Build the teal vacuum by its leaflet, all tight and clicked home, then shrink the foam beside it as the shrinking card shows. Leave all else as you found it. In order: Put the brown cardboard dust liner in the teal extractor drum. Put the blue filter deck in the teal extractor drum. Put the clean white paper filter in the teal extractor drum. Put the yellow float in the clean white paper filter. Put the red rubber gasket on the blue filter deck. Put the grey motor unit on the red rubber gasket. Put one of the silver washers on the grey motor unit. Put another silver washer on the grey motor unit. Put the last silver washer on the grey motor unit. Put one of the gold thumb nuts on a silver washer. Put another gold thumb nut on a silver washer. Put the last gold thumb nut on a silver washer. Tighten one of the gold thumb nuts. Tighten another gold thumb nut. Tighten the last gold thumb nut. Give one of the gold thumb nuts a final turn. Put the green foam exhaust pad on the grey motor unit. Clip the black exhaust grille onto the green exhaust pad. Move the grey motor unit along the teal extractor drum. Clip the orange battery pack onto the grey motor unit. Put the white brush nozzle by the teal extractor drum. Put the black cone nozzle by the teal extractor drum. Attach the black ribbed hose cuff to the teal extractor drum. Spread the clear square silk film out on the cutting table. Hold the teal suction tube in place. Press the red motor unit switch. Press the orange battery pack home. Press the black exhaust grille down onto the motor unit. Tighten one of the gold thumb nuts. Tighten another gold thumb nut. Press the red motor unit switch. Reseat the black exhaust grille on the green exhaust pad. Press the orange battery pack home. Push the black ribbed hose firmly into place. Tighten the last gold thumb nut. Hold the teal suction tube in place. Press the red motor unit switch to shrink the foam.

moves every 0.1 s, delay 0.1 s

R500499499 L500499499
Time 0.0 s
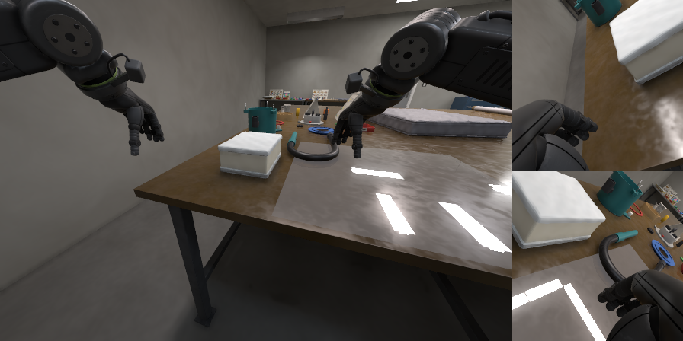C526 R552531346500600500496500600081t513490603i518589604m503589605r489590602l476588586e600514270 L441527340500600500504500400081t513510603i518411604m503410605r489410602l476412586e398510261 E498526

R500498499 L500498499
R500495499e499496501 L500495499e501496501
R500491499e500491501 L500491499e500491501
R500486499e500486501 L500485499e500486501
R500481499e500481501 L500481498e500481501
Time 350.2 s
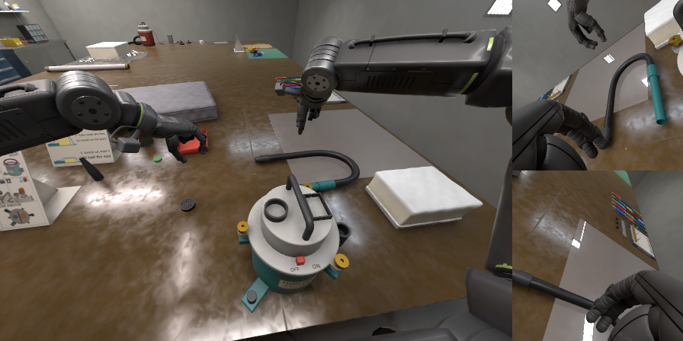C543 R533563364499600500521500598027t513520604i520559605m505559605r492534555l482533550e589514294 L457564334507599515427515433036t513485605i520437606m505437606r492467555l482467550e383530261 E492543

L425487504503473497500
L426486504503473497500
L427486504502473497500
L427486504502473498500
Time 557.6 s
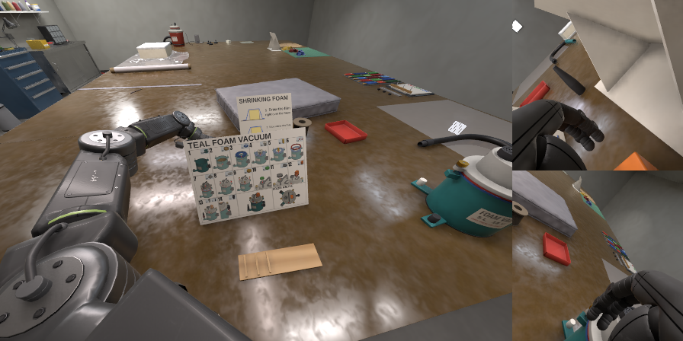C543 R633554299507597524526475593032t512517605i520562605m505561605r492534555l482533550e621535193 L457617394513599501401513495055t513494605i519427605m505427605r492466555l482468550e418559325 E528543

L500525499e509520502
L500527499e510521502
L499522499e509517502
Le506509501
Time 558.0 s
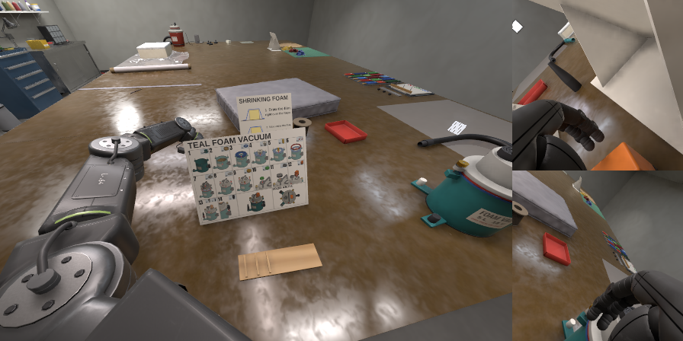C543 R633554299507597524526475593032t512517605i520562605m505561605r492534555l482533550e621535193 L457624394514599501401514495055t513494605i519427605m505427605r492466555l482468550e420564325 E528543

hold
L500500498
hold
hold
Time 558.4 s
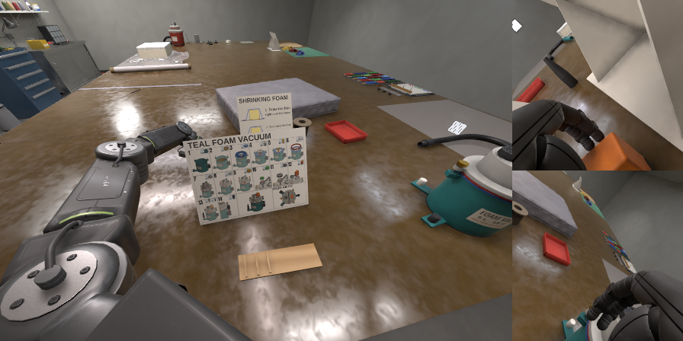C543 R633554299507597524526475593032t512517605i520562605m505561605r492534555l482533550e621535193 L456627394514599501401514495055t513494605i519427605m505427605r492466555l482468550e421566325 E528543

Lt500497500i500502500m500503500
Lt500495500i500505500m500505500
L500499499m500505500
Lt500495500i500505500m500505500
Lt500496500i500505500m500505500
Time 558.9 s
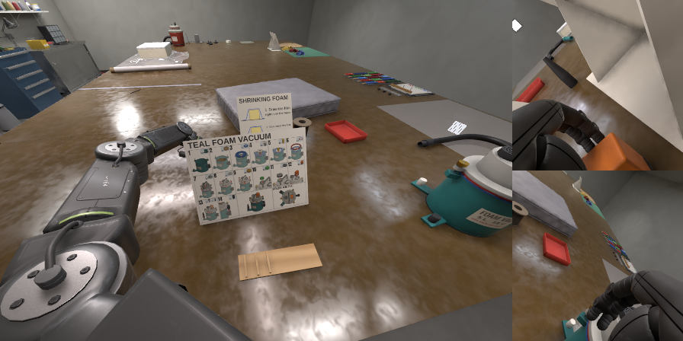C543 R633554299507597524526475593032t512517605i520562605m505561605r492534555l482533550e621535193 L456627394514599501401514495047t513491605i519431605m505431605r492466555l482468550e421566325 E528543

Lt500496500i500505500m500505500
Lt500496500i500505500m500505500
Lt500496500i500505500m500505500
Lt500496500i500505500m500505500
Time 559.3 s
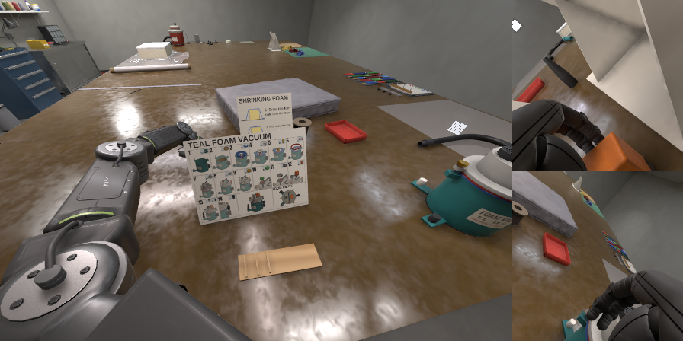C543 R633554299507597524526475593032t512517605i520562605m505561605r492534555l482533550e621535193 L457627394514599501401514495037t513486605i519436605m505437605r492466555l482468550e421566325 E528543

Lt500501500i500505500m500505500
Lt500501500i500505500m500501500
Lt501485497i500507498m500507497r500500499l501499499
Lt503468490i499512496m500513494r500500498l501500498
Lt505458481i498518493m499518491r500500497
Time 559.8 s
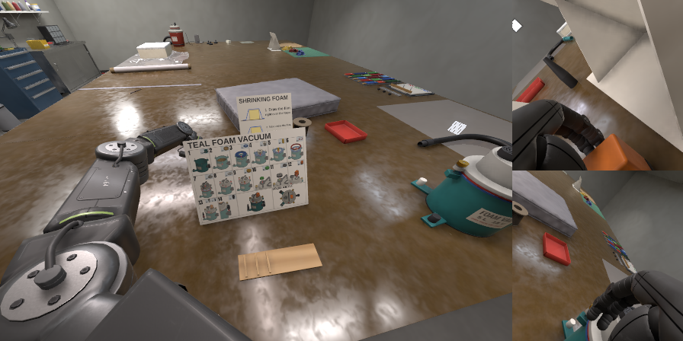C543 R633554299507597524526475593032t512517605i520562605m505561605r492534555l482533550e621535193 L457627394514599501401514495031t513485605i520442606m505441605r492466555l482467550e421566325 E528543

Lt504460482m499518492l501500498
Lt504460482i498520493m499520491r500500498l501500498
Lr500500498l501500498
Lr500500498l500500498
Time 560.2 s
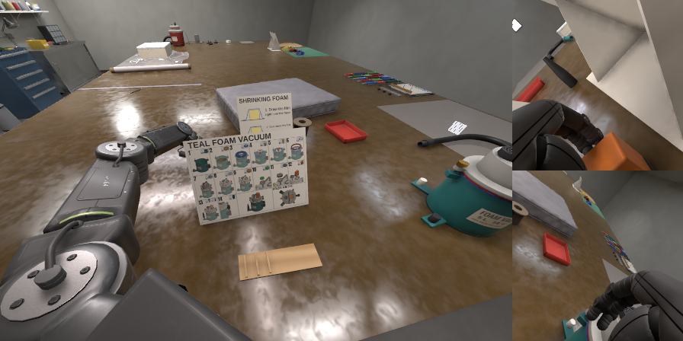C543 R633554299507597524526475593032t512517605i520562605m505561605r492534555l482533550e621535193 L457627394514599501401514495028t513482604i520442605m504442605r492466552l483467547e421566325 E528543

hold
L500498498r500500498l500500498
hold
hold
Lr500499498l500499499
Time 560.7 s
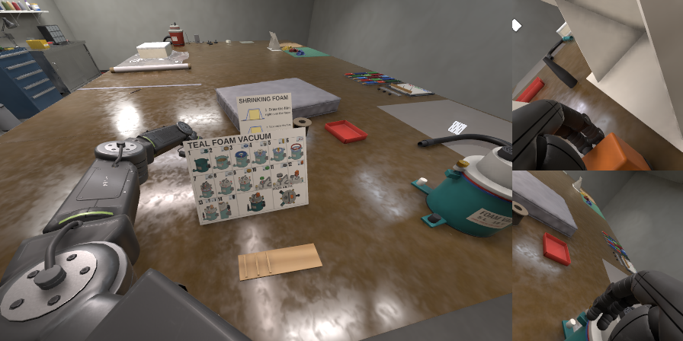C543 R633554299507597524526475593032t512517605i520562605m505561605r492534555l482533550e621535193 L457627394514599501401514495028t513482604i521442605m504442605r492466548l482467544e421565325 E528543

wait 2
L499492498
L497484498
L492477497
L486474495m500519492r499499499l500499499
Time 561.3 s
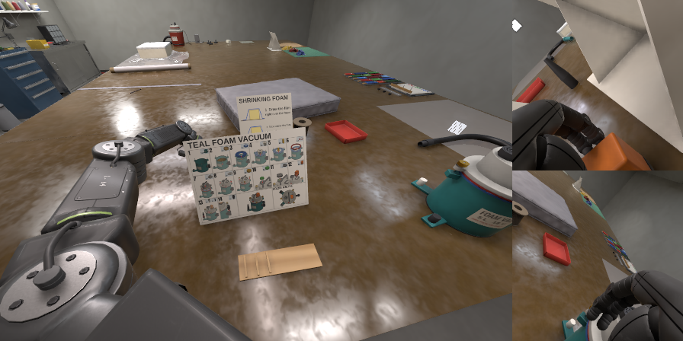C543 R633554299507597524526475593032t512517605i520562605m505561605r492534555l482533550e621535193 L456625394514599501401514495028t513482604i521442605m504442605r492466548l482466544e420565325 E528543

L480472494
L475471493
L473470493
L474472492
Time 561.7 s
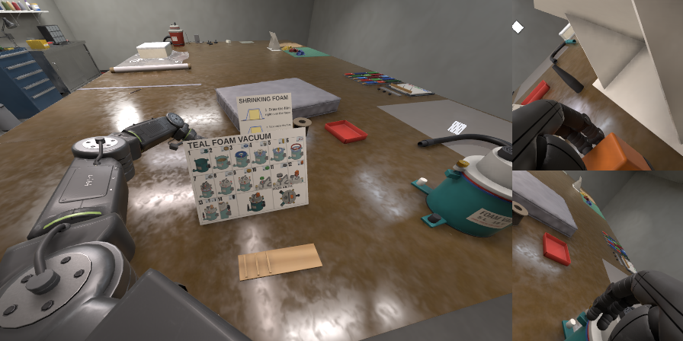C543 R633554299507597524526475593032t512517605i520562605m505561605r492534555l482533550e621535193 L450616393514599501401514494028t513482604i521442605m504442605r491465547l482465543e415561322 E528543

L482480494
L490489496
hold
hold
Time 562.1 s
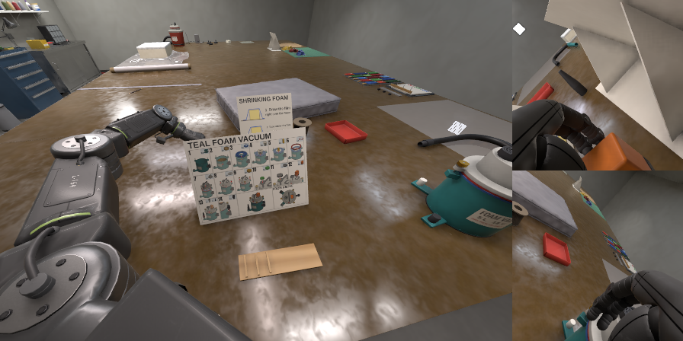C543 R633554299507597524526475593032t512517605i520562605m505561605r492534555l482533550e621535193 L443609391514599501401514495028t513482604i521442605m504442605r491465547l482465543e411558320 E528543

hold
Lt505460482i496521493r500499500
R487504501500497500500t500494500i500506500m500506500 L504487497500497499500
R464513506498493500500t500489500i500511500m500511500 L512466494501492499500
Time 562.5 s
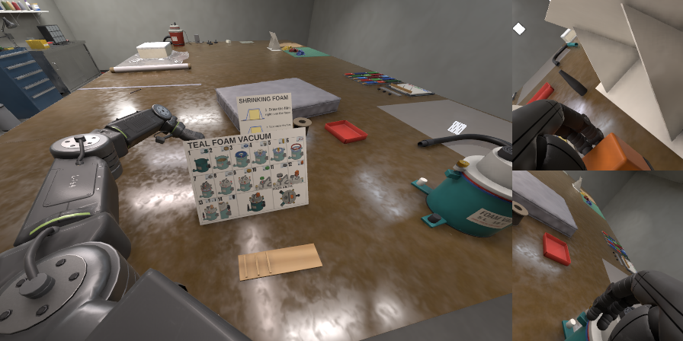C543 R633554299507597524526475593032t512517605i520562605m505562605r492534555l482533550e621535193 L443609391514599501401514494028t513482604i519442605m504442605r491464547l482465543e411558320 E528543

R443521510497489499500t500484500i500515500m500515500 L519447492501488498500
R432525511497487499500e500491516 L522437490501485498500
R429526511497486499500e499487520 L524435489501484497500
R428527511496485500500e498484526 L525434489501484497500
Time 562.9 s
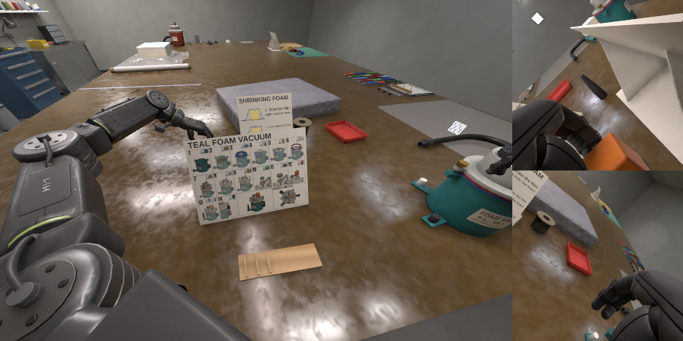C543 R615561303506597522514478596062t512502605i520577605m505576605r492534555l482533550e621534196 L449592389515599504403516480028t514482604i517442605m503443605r491464547l482465543e404553315 E528543

R428527510496485500500m500501500e497483530 L526434489501484497500
R427527507496485500500e496483534 L525435489501484497500
R426527504497485500500e495484536 L526435488501484497500
R426526502497485500500 L528436487501484497500t503460481
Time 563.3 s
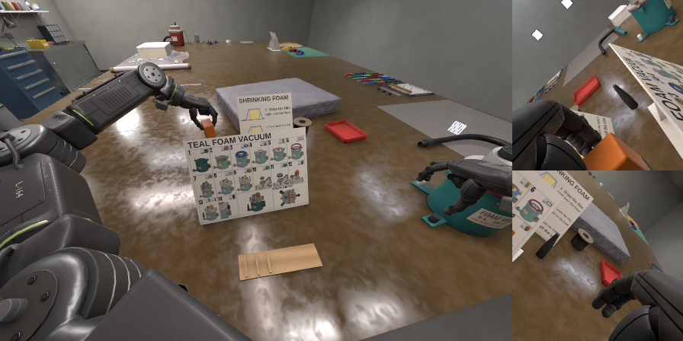C543 R590570306503598518497482598065t512500605i520577605m505578605r492534555l482533550e620528205 L458570386517598508409519463028t514483604i517442605m503443605r491464547l482465543e400549310 E528543

R426526500497485500500 L531439486501481497500e504482501
R426527499496485500500 L535444485502478496500
R426527497496485500500 L539450484502474496500t502460482
R426527494497485500500e480492556 L543455482502472496500
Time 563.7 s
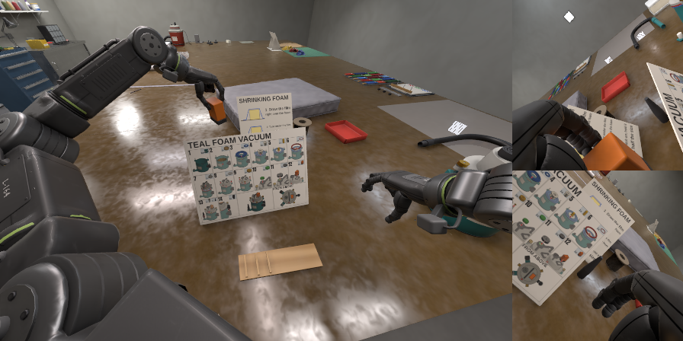C543 R564579307501599514480487597065t512500605i520577605m505578605r492534555l482533550e618523220 L469550382517598514421522443028t514482604i517442605m503442605r491464547l482465543e401543310 E528543

R426526491497485500500 L537464485502476496500
R427526490497486500500 L523477489
R427526489497486500500 L510489494501494498500
R426526488497486500500e463508561 L502496497
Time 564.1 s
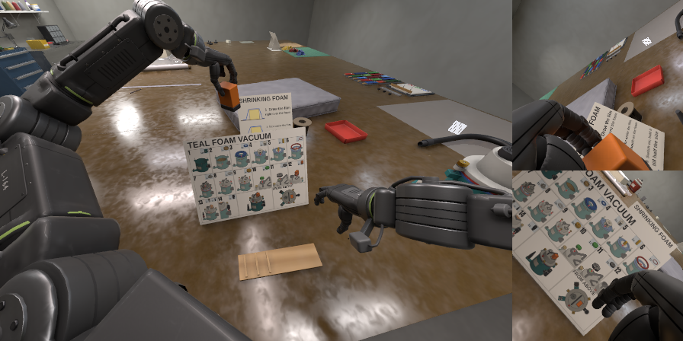C543 R539589305501600509464491593065t512500605i520577605m505578605r492534555l482533550e610520239 L480540378516597520438526426028t512482604i517442605m503442605r491464547l482465543e404538312 E528543

R426526485497486500500e458510559
R426525482497486500500
R428525480497486500500
R428525478497486500500
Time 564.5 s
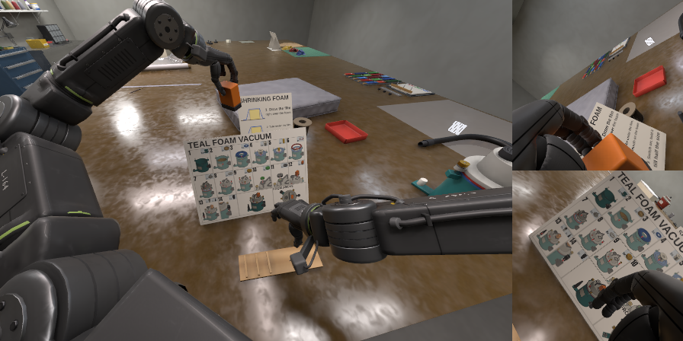C543 R515598300501600505449496586065t512500605i520577605m505578605r492534555l482533550e596523260 L480540378517596520439526425028t512482604i517442605m503442605r491464547l482465543e405537312 E528543

R428524478497486500500e441522544 Lt502461482
R428525478497486500500e443534540
R441520481497489501500e456541530
R464512487498493501500e476532517
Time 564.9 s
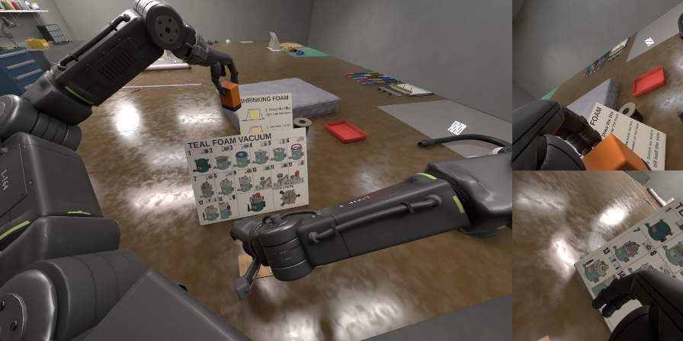C543 R490607293501600501436500576065t512500605i520577605m505578605r492534555l482533550e577531276 L480540378517596520439526425028t511482604i517442605m503442605r491464547l482465543e405537312 E528543

R485504493
hold
hold
hold
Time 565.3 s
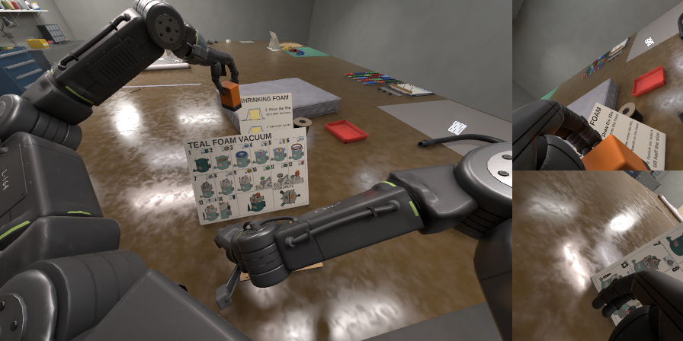C543 R484608291500600500432500574065t512500605i520577605m505578605r492534555l482533550e571538280 L480540378517597520439526425028t510482604i517442605m503442605r491464547l482465543e405537312 E528543

hold
hold
R501500499
R502500499 L501499498
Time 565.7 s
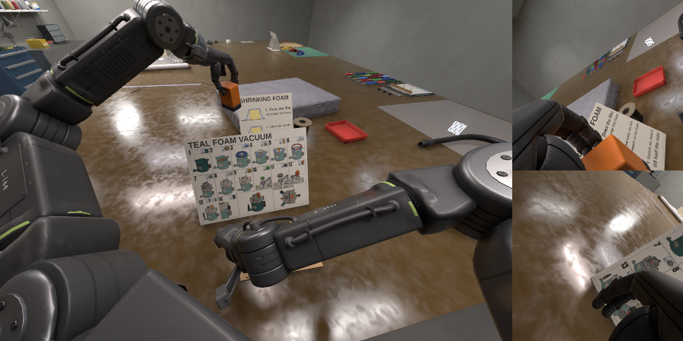C543 R484609291500600500432500574065t512500605i520577605m505578605r492534555l482533550e571539280 L480540378517596520439526425028t510482604i517442605m503442605r491464547l482465543e405537312 E528543

hold
hold
hold
B500500501
B496496509
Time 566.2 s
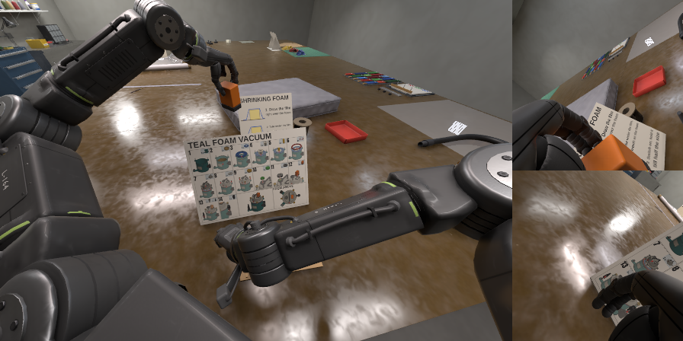C543 R484609291500600500432500574065t512500605i520577605m505578605r492534555l482533550e571539280 L480540378517596520439526425028t510482604i517442605m503442605r491464547l482465543e405537312 E528543

B490489525
B484481542
B480475554
B477472562
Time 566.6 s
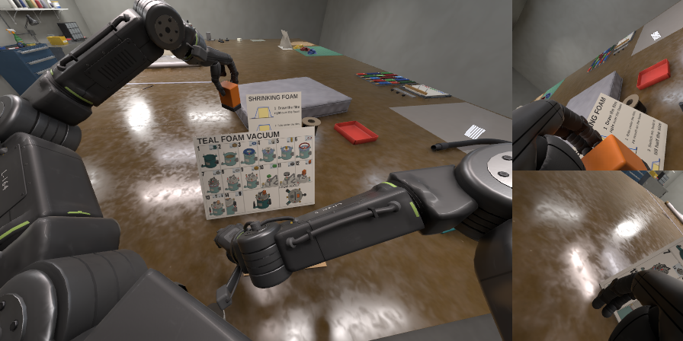C543 R484609290500600499432501574065t512500605i520577605m505578605r492534555l482533550e572539278 L480540377517597520439526425028t510482604i517442605m503442605r491464547l482465543e405537310 E528543

B476471565
B477472561
Lt506461482 B480476552
B485483540
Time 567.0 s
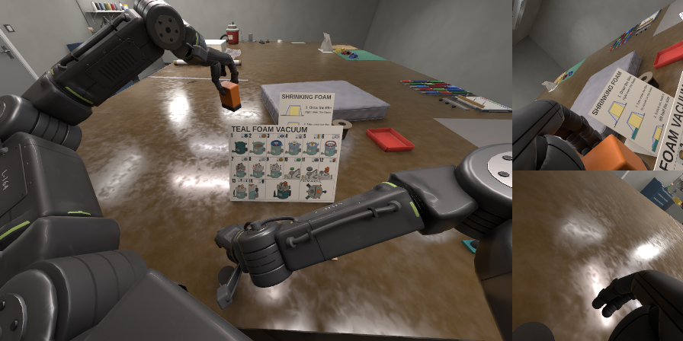C543 R484609291500600500432500574065t512500605i520577605m505578605r492534555l482533550e572539280 L480540378517596520439527426028t510482604i517442605m503442605r491464547l482465543e405537313 E528543

R501500500 B492491523
hold
hold
hold
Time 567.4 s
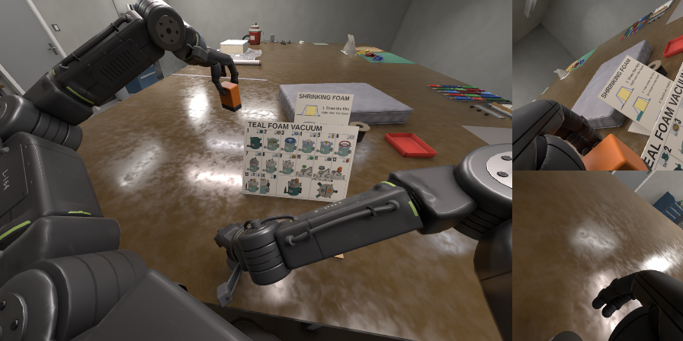C543 R484609292500600500432500574065t512500605i520577605m505578605r492534555l482533550e571539281 L480540379517596520439527426028t511482604i517442605m503442605r491464547l482465543e405538314 E528543

hold
hold
hold
hold
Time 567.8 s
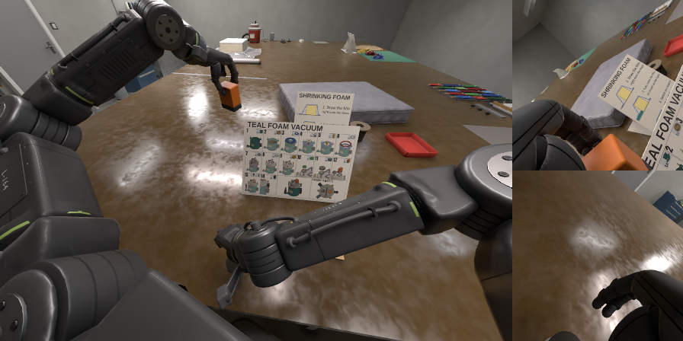C543 R484609291500600500432500574065t512500605i520577605m505578605r492534555l482533550e571539280 L480540378517596520439526425028t511482604i517442605m503442605r491464547l482465543e405537312 E528543

hold
hold
hold
hold
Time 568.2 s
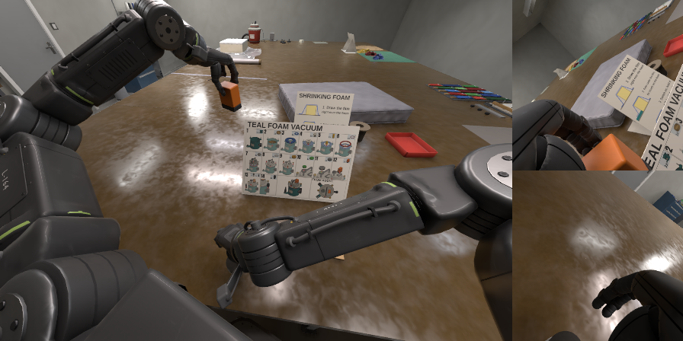C543 R484609291500600500432500574065t512500605i520577605m505578605r492534555l482533550e571539280 L480540378517597520439526425028t511482604i517442605m503442605r491464547l482465543e405537312 E528543

R504512497e506521502
R507524497e512542502
R507530497e513552500 Le501501501
R504528497e510551498
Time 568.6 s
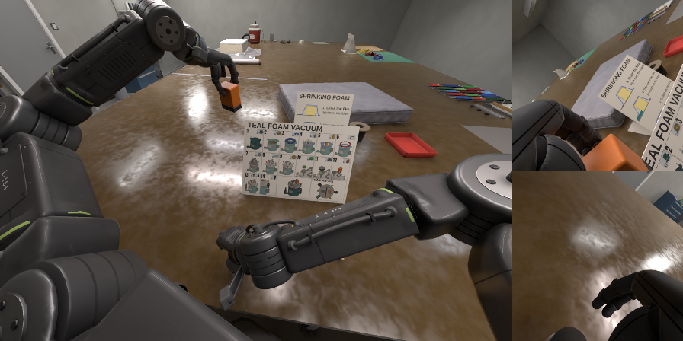C543 R485613291500600500432500574065t512500605i520577605m505578605r492534555l482533550e574545280 L480541378517596520439526425028t511482604i517442605m503442605r491464547l482465543e405538312 E528543

R502524497e506543497
R500520498e503533497
R500514498e501520498
Re499509499
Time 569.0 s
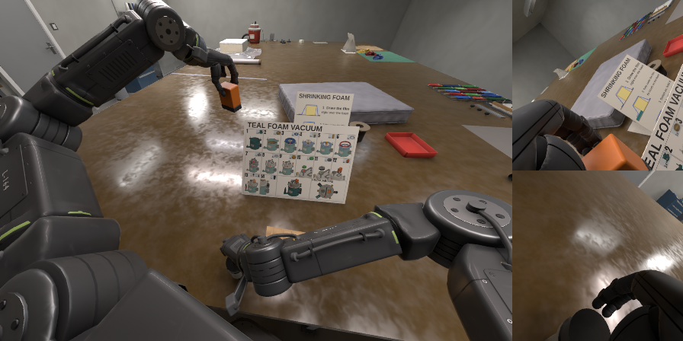C543 R486621290500600499432500574065t512500605i520577605m505578605r492534555l482533550e576560279 L480540378517597520439526425028t511482604i517442605m503442605r491464547l482465543e404538312 E528543

R501502498
hold
hold
hold
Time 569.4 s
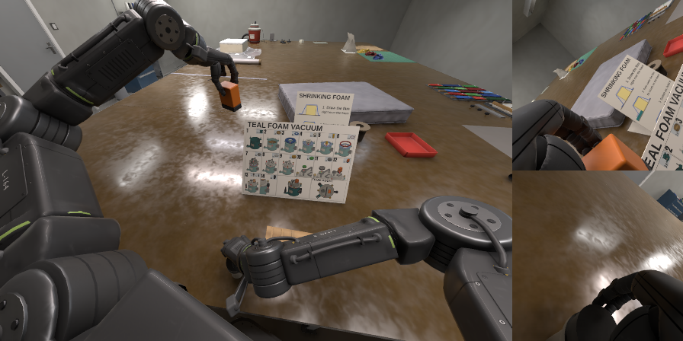C543 R486623290500600500432500574065t512500605i520577605m505578605r492534555l482533550e576562279 L480540378517596520439526425028t511482604i517442605m503442605r491464547l482465543e405538312 E528543

Rt501504500i500494500m500495500
hold
Rt500504500i500494500m500495500
Rt500504500i500494500m500495500
Rt500504500i500494500m500495500
